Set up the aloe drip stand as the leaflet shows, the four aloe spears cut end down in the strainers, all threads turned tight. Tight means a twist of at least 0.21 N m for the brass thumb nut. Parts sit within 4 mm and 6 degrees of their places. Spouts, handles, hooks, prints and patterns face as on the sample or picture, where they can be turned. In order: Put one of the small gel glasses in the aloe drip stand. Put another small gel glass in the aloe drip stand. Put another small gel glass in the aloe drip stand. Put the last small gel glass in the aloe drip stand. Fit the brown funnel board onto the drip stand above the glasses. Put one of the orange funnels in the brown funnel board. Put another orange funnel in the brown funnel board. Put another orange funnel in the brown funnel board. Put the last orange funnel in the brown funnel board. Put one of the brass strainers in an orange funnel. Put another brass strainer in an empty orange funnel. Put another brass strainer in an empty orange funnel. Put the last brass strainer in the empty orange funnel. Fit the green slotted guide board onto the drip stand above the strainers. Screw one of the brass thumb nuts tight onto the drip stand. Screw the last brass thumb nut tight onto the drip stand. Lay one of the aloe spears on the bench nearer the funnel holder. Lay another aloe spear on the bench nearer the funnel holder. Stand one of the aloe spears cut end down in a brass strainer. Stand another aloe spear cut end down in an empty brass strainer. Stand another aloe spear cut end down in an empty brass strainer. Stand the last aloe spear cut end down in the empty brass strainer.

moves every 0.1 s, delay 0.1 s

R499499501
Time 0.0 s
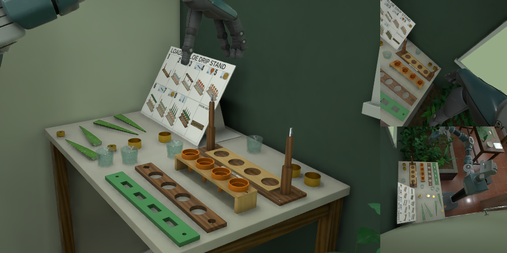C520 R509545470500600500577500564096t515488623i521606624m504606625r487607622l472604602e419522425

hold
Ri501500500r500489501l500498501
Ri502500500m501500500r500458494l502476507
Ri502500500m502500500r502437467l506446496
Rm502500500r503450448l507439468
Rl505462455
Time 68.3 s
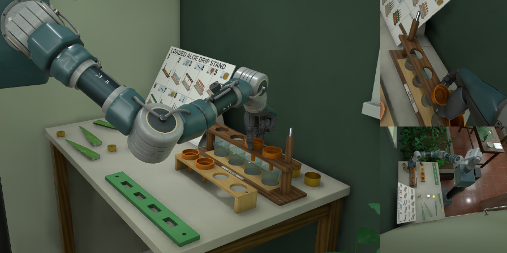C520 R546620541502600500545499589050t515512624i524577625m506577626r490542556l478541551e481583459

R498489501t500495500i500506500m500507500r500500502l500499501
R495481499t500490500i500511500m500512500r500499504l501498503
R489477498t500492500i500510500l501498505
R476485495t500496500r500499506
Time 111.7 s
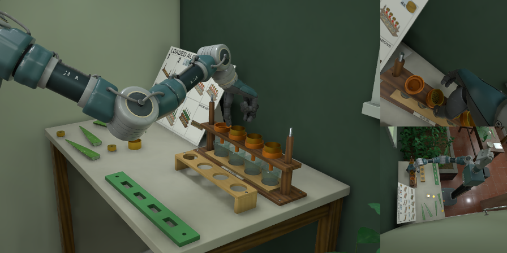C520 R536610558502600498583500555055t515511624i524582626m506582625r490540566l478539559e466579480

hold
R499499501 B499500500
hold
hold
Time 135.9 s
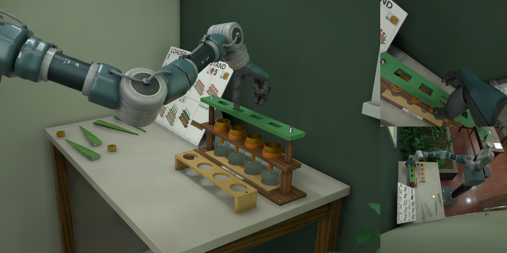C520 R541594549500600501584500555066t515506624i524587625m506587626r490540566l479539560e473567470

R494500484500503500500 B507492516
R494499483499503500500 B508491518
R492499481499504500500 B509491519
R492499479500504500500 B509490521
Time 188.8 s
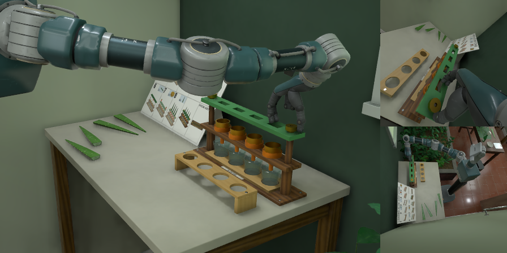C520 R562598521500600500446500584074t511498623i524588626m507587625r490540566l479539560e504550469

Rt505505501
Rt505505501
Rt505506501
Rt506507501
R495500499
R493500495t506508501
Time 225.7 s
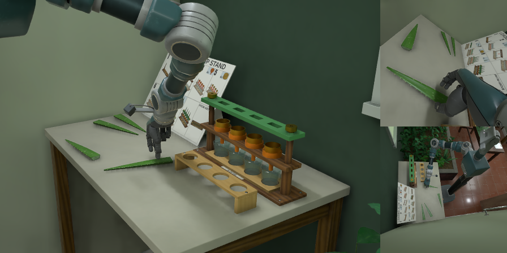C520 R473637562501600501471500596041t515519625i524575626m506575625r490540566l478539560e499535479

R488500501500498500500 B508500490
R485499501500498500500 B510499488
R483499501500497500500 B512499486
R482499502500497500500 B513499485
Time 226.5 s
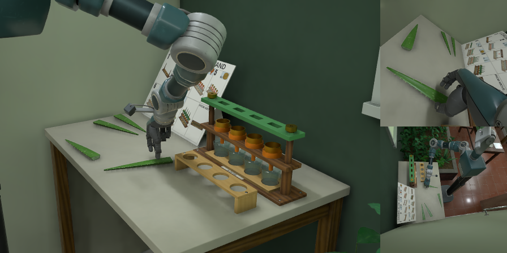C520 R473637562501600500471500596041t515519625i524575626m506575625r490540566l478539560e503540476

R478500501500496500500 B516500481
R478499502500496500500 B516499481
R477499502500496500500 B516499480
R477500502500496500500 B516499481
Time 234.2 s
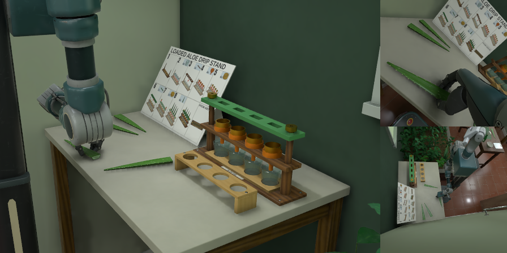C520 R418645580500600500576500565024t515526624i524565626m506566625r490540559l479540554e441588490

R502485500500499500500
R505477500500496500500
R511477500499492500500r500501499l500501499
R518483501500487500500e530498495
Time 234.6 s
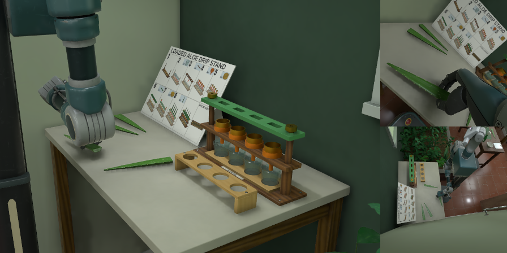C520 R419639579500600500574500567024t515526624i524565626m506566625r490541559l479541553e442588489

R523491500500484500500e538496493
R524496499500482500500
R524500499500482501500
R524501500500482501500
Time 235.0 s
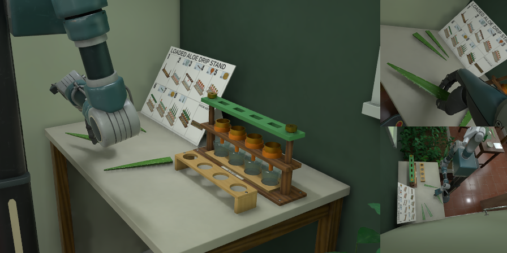C520 R429634579500600500554500584024t515526624i524565626m506566625r490542558l478542552e456587486

R524501500500482500500
R524501499500483500500
R523501499500483500500e538483496
R523500500500482500500
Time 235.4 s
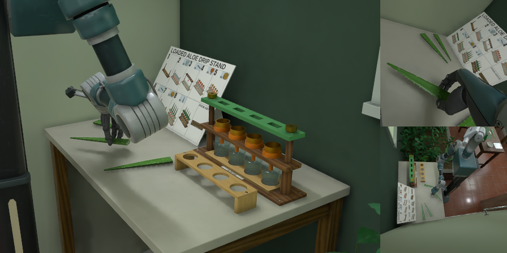C520 R440634579500600500530500596024t515526624i524565626m506566625r490542558l478542552e472582482

R524500500500482501500
R523501499500482501500
R523501499500482500500
R523500500500483500500
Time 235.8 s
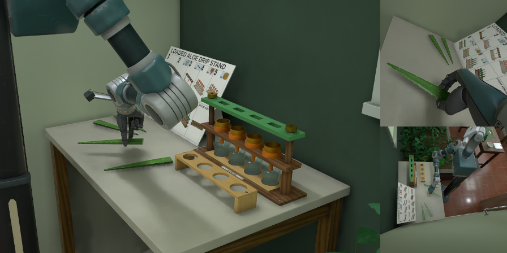C520 R451635578500600500502500600024t515526624i524565626m506566625r490542558l478542552e488573482

R523501500500483500500
R523504499500483501500
R519510500500486501500
R512519500500491500500
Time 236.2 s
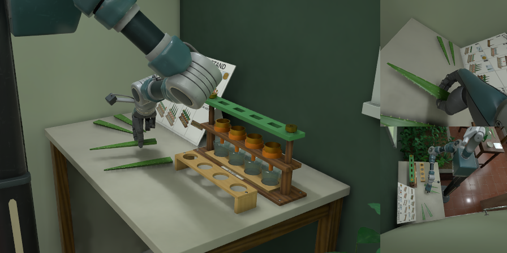C520 R461636578500600500477500597024t515526624i524565626m506567625r490542558l478542552e501562484

R505522500500495500500
R501518500
R499511500
hold
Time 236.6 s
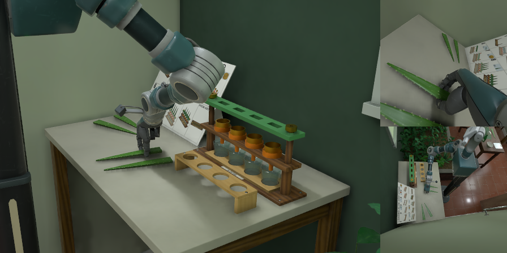C520 R464644578499600500470500596024t515526624i524565626m506567625r490542558l478542552e503559487

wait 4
R498500500
hold
hold
hold
Rt501504499i500497499m500499500
Rt501500500i500499500m500499500
Rt500499500i500501500m500501500
R498499500t500499500i500502500m500502500
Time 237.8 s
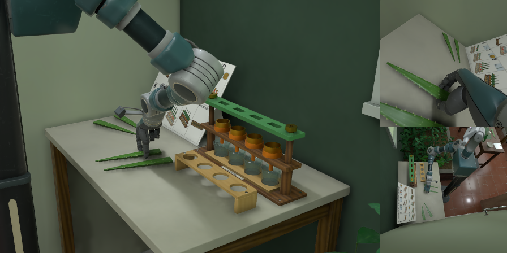C520 R464645578499600500471500596026t515525625i524565626m506567625r490542558l478542552e502560487

R499496500t500498500i500503500m500503500
R499492501t500498500i500503500m500503500e505494502
R499488501t500494500i500509500m500507500r500500502l500499501
R499486501l501497503
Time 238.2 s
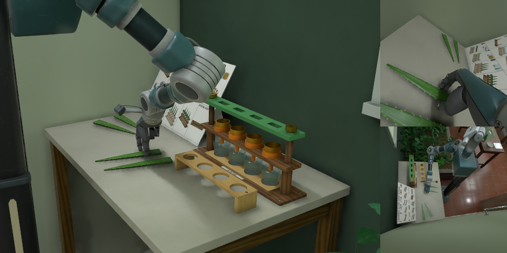C520 R463643578499600500471500596030t515523625i524568626m506570625r490542558l478542552e503559487

R499487500m500504500r500499506l501498504
R499491500t500499500i500501500l500499502
R499495500r500499505l500500502
R499498501r500500502l500500502
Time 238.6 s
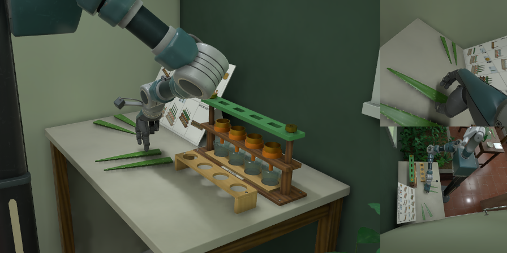C520 R463638578499600500470500596042t515518625i524575626m506575625r490541563l478539556e505557487

Rr500500502
Rl500500502
hold
Rt500497501i499505501m500496498
Rt500488501i497515501m499481487
Rt500477500i494522500m499473471
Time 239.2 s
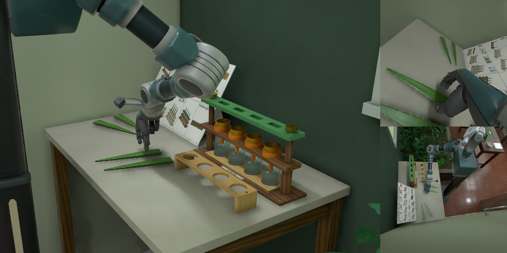C520 R464637578499600500470500596043t515518625i524576626m506574625r490540566l478539559e505557487

Rt500474498i493521498m500475457l501500501
Ri494516497m501487468
hold
Rm500499494
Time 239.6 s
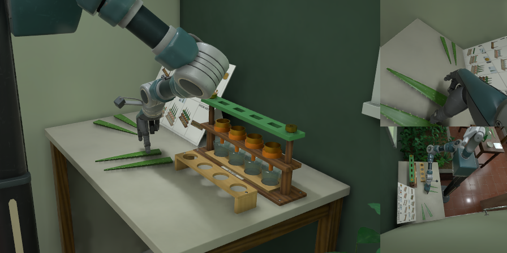C520 R464637578499600500470500596067t515491624i516602625m506544582r490540566l479539559e505557487

Rm500500495
hold
hold
hold
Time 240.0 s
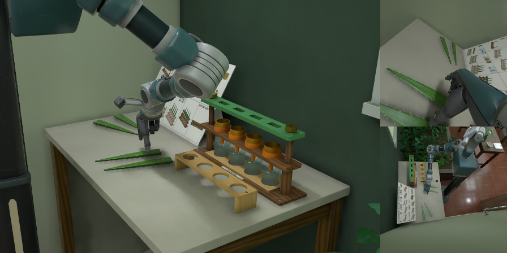C520 R464637578499600500470500596070t515488623i515604624m506543575r490540566l479539559e505557487

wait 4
R498495500t500505501i500498500
R498490499500500498500t500511501i500493501
R498487496501500495500t500515501i500489501
R497487492503500492500t500512500i500492499
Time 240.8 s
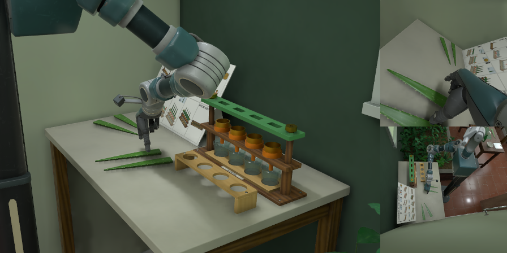C520 R463635578501600500470500596062t515494624i515598626m506543574r490540566l479539559e505556486

R496492489504500488500t500511500
R495498487505499485500t500512500i500493499
R495502486505499484500t500513500i500489500
R495502485505500483500t500511500i500487500
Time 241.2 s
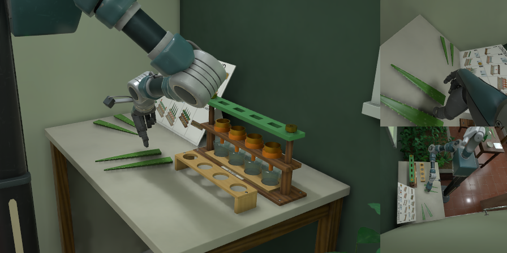C520 R463632573517598506470500595041t515510624i515589625m506543574r490540566l479539559e502560479

R496502485505500483500t500507500i500488500
R496503485506500483500t500504499i500493499m500500499r500500499e485512483
R496504485506500483500t500498500i500499500m500501500r499500500e484511484
R496503486506499483500t501499500i500499500
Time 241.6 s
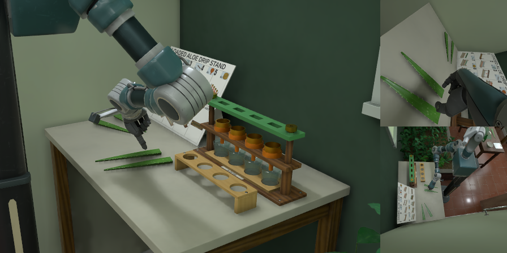C520 R463633567541590513470499595023t515521624i515574625m506543574r490540566l479539559e495567471

R496503486505499483500t501511498i501487498m500500499r500500499l500500499
R496504486505500484500t500501500i500499500m500500501r501500500l500500501
R497506489504500486500t500507499i500495499m500499500l500500499
R497509491503500489500t500496501i499505501m500500501r500500501l500500501
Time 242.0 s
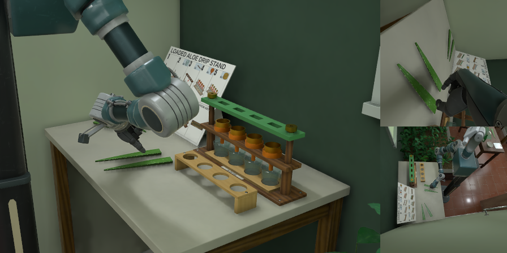C520 R462633561561576520470499595014t515526623i516567624m506544573r490540565l479539559e487571464

R498511495502500493500
R498511498501499497500
R498507500
hold
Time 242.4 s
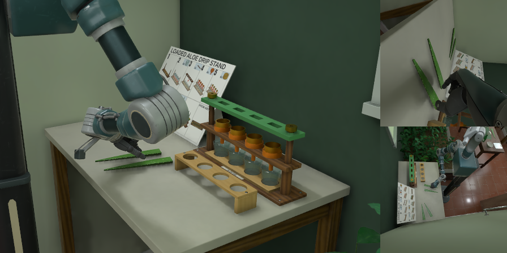C520 R462637558569568523469499595020t515522624i515571625m506543574r490540566l479539560e483574462

hold
hold
R498503500
R497508500
R497513500
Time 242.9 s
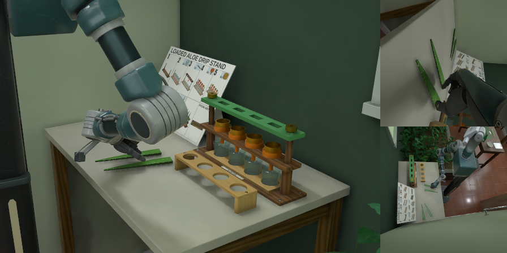C520 R462639558569569523469499595020t515522624i515572625m506543574r490540566l479539560e482574462

R497515500e496504504
R498513500e497503504
R499510501e498502503
Re499501501
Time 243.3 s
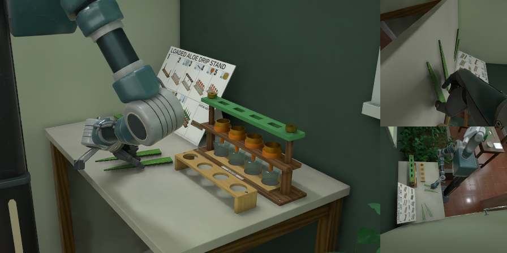C520 R461645558569568523469499595021t515522624i515572625m506543574r490540566l479539560e481575463

hold
R499501500500501500500i500501500
hold
R499501500500500500500
Rt501503500i500499500
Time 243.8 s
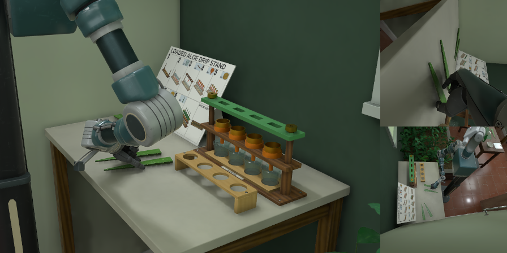C520 R461646558569568523469499595021t514521624i515572625m506543574r490540566l479539560e480576464

Rt501505500i500496500
hold
Rt501505500i500496500
Rt501505500i500495500
hold
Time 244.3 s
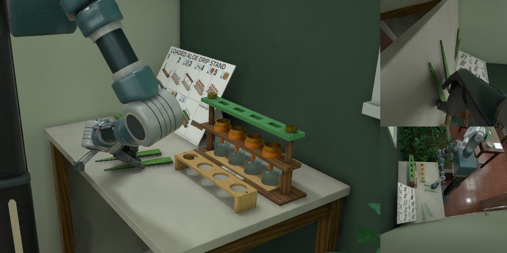C520 R461646558569568523469499595017t514525624i515570625m506543574r490540566l479539560e480576464

Rt501505500i500495500
Rt501505500i500494500
Rt501505500i501494500
Rt501502499i500497499
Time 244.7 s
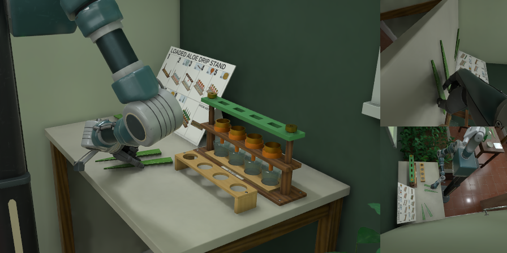C520 R461645558569568523469499595010t514530625i515567626m506543574r490540566l479539560e480576464

Rt501506498i501493498m500500499r500500499l500500499
Rt502510497i502489497m500500497r500500497l501500497
hold
Ri502489497m500500497r500500497l501500497
Rm500500497r500500497l501500497
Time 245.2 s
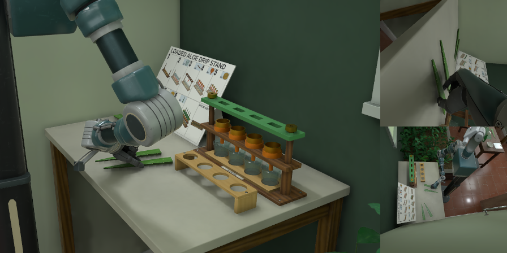C520 R461645558569568523469499595008t514531624i515565626m506544572r490540564l479539558e480576464

Rm500500497r500500497
hold
R500500499t501508498i501491498m500500497r500500497l500500498
R500496499t501506498i501492498m500500497
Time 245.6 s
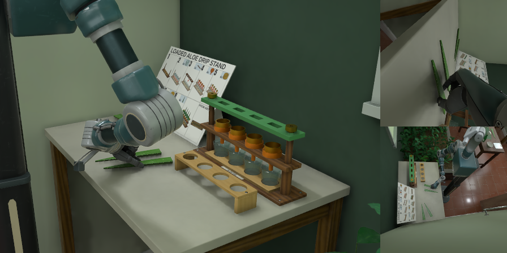C520 R461645558569568523469499595008t514531624i515565626m506544569r491540561l480539555e480576464

R499489499t501504499i501494499m500500497r499501498l500501499
R499481501i501495499m500500499r499502500l500501500
R499475501m500500501e508494497
R499473501t500504499m500500502r500501501l500500501e509493497
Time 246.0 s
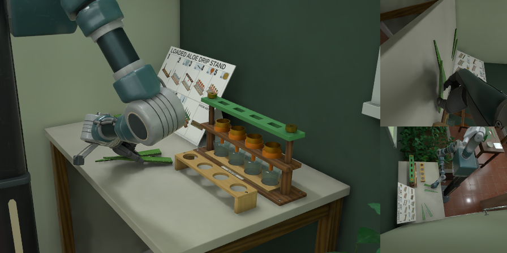C520 R461640558569568523469499595009t515530624i515565626m506544566r490541559l479540553e481575462

R499473500i500496499m500500502r500500501l500500501e508494496
R499472501m500500502r500500501l500500501e507495496
R499470501r500500501l500500501e507494497
R501463501499500501500r500500501e511491498
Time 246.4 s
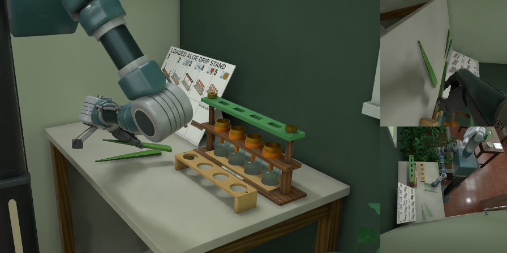C520 R461627558569569523469499595009t515530624i515565626m506544568r490541560l478540554e485572461

R505456502499500502500m500500501l501500501e515488499
R511451504498499504500r500500501e521483501
R517449506496499507500t499503499m500500501e528477503
R525451507494498511500e535468505
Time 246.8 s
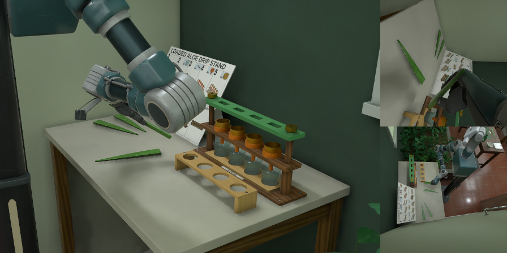C520 R465608559565573522468500595009t515530624i515565626m507543569r490541561l479540555e492567461

R530455509493497514500e539459504
R534462509492496515500e538451501
R536469510492496516500e534448499
R536474510492497517500
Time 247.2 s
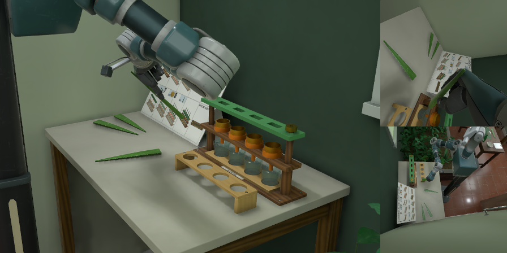C520 R478590562548586517463503593009t514530624i515565626m507543569r490541562l479540556e507550463

R536478510492497518500
R536480510492497518500
R537480510491497517500
R537480510491497517500
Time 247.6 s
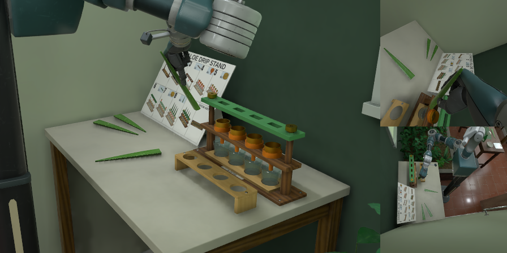C520 R494581566524597507457504590009t514530624i515565626m507543569r490541562l479540556e517530463

R536480511492496518500
R535481510492496518500t501504500i500497499m500500501
R535481510492496517500
R535482510492496516500
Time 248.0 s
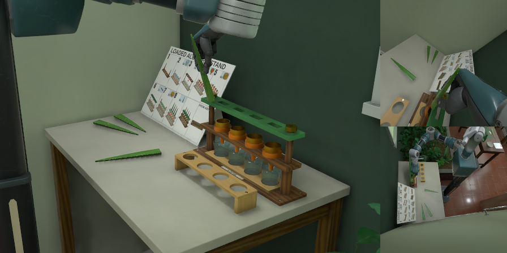C520 R511573570498600496451503587009t514530624i515565625m507543570r490541562l479540556e521522469

R534484510493497516500
R528495509494497513500
R521507506495498510500
R511513503497499505500e498504519
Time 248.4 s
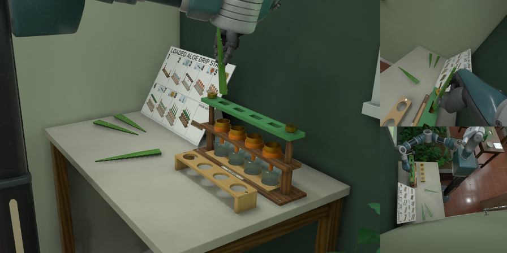C520 R524569573477596486446500584009t514530625i515565625m507543570r490541562l479540556e522522483

R503513500e499503508
R499508499499500500500
hold
hold
